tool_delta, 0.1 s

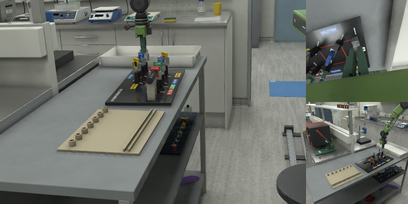R -68 442 2056, 1 100 0, 18 0 98, 7. Base. Camera 546, -2 32 95, 100 6 0

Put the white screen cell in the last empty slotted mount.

R500500501500500500515 B500500500
